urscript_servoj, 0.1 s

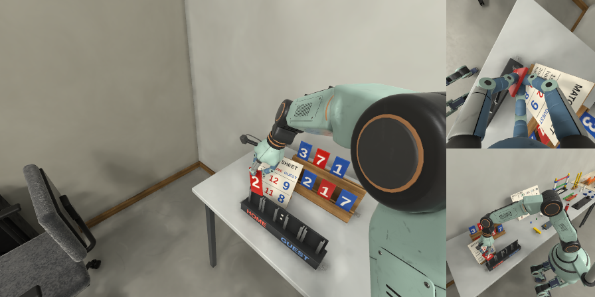R joints 11 15 91 22 52 35, 541 -39 201, 25 21 -94, 53 -84 -5, 3, tips 0 -12 147, 6 5 146, -7 5 145. Torso joints 160. Base. Camera 67 190 667, 79 -18 -58, -23 -97 0
servoj([0.1961, 0.2652, 1.5958, 0.3813, 0.9046, 0.6165])
rq_move(250)
set_thumb([0.000, -0.012, 0.147])
set_index([0.006, 0.005, 0.146])
set_middle([-0.007, 0.005, 0.145])
set_torso([0.160])
set_base([0.000, 0.000, 0.0000])

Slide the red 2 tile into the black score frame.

servoj([0.2228, 0.2437, 1.6556, 0.4705, 0.8543, 0.5152])
rq_move(255)
set_thumb([0.000, 0.001, 0.140])
set_index([-0.002, -0.007, 0.139])
set_middle([0.000, -0.003, 0.140])
